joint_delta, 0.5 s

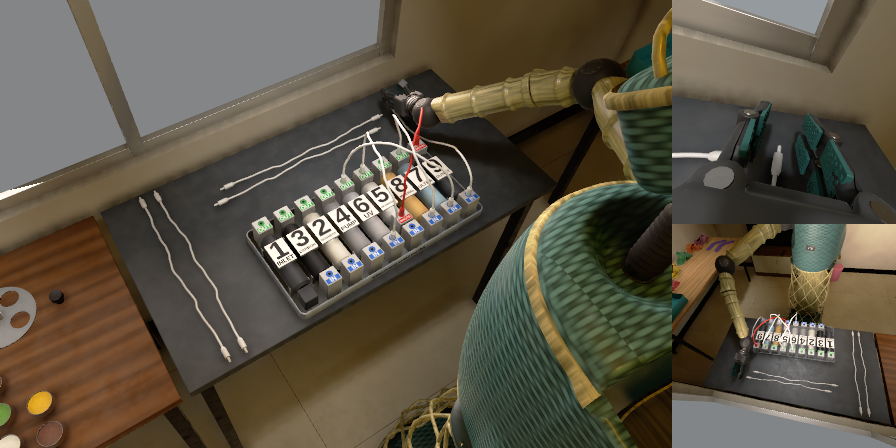R joints 78 30 59 67 -1 36 118, 1054 -257 68, 89 -4 -45, -4 -100 0, 44. Torso joints 825. Base. Camera -112 503 1295, 52 -25 -82, -42 -91 2

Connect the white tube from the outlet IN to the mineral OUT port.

R477511501515446512538478 B500500500
